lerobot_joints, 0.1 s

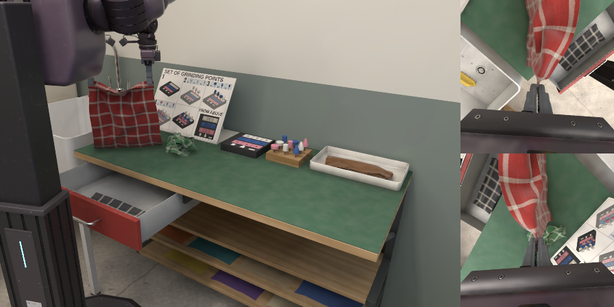R joints 112 26 -115 99 -72 16 52, 489 -104 1109, 0 0 -100, 94 33 0, 2. L joints 114 30 -115 115 -70 14 102, 420 100 1109, 0 0 -100, -95 -33 0, 2. Torso joints 876. Base. Camera -856 -659 1404, 91 16 -38, 18 -98 2
{"right_j1.pos": 111.6, "right_j2.pos": 25.8, "right_j3.pos": -115.2, "right_j4.pos": 98.7, "right_j5.pos": -71.8, "right_j6.pos": 16.4, "right_j7.pos": 51.9, "right_grip.pos": 2, "left_j1.pos": 114.4, "left_j2.pos": 29.7, "left_j3.pos": -114.6, "left_j4.pos": 114.7, "left_j5.pos": -70.5, "left_j6.pos": 13.7, "left_j7.pos": 101.8, "left_grip.pos": 2, "t1.pos": 876.2, "forward.pos": 0.0, "left.pos": 0.0, "turn_left.pos": 0.0}

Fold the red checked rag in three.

{"right_j1.pos": 118.3, "right_j2.pos": 27.7, "right_j3.pos": -116.3, "right_j4.pos": 103.7, "right_j5.pos": -72.0, "right_j6.pos": 20.9, "right_j7.pos": 61.8, "right_grip.pos": 0, "left_j1.pos": 119.7, "left_j2.pos": 30.2, "left_j3.pos": -114.9, "left_j4.pos": 113.3, "left_j5.pos": -71.5, "left_j6.pos": 19.4, "left_j7.pos": 92.2, "left_grip.pos": 0, "t1.pos": 876.4, "forward.pos": 0.0, "left.pos": 0.0, "turn_left.pos": 0.0}
